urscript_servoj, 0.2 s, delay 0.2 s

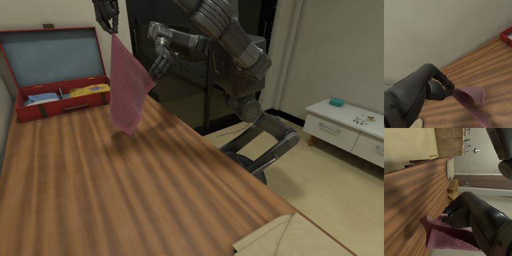R joints 116 23 -89 112 82 -37 -31, 457 123 214, 65 33 -69, -43 90 2, 0, tips 15 37 126, 22 53 126, 4 50 128, -13 47 121, -27 49 109. L joints 137 23 -86 64 80 -104 59, 594 181 408, -1 -1 -100, -92 -40 1, 0, tips 11 -37 126, 24 -48 125, 7 -54 127, -10 -43 56, -22 -42 51. Torso joints 172. Base. Camera 576 960 471, -27 -82 -51, -95 31 0
servoj([2.0248, 0.4016, -1.5490, 1.9509, 1.4396, -0.6534, -0.5392]) # right
rq_move(255) # right
set_thumb([0.015, 0.037, 0.126]) # right
set_index([0.022, 0.053, 0.126]) # right
set_middle([0.004, 0.050, 0.128]) # right
set_ring([-0.013, 0.047, 0.121]) # right
set_little([-0.027, 0.049, 0.109]) # right
servoj([2.3947, 0.4087, -1.5084, 1.1214, 1.3905, -1.8203, 1.0220]) # left
rq_move(255) # left
set_thumb([0.011, -0.037, 0.126]) # left
set_index([0.024, -0.048, 0.125]) # left
set_middle([0.007, -0.054, 0.127]) # left
set_ring([-0.010, -0.043, 0.056]) # left
set_little([-0.022, -0.042, 0.051]) # left
set_torso([0.172])
set_base([0.000, 0.000, 0.0000])

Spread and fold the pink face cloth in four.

servoj([2.1162, 0.3299, -1.5059, 1.9257, 1.5603, -0.7550, -0.4325]) # right
set_thumb([0.016, 0.055, 0.120]) # right
set_index([0.021, 0.044, 0.123]) # right
set_middle([0.004, 0.043, 0.124]) # right
set_ring([-0.012, 0.047, 0.121]) # right
servoj([2.3688, 0.5029, -1.5002, 1.2127, 1.3941, -1.8090, 1.0098]) # left
set_thumb([0.016, -0.056, 0.120]) # left
set_index([0.022, -0.044, 0.123]) # left
set_middle([0.006, -0.045, 0.122]) # left
set_ring([-0.010, -0.044, 0.056]) # left
set_torso([0.173])
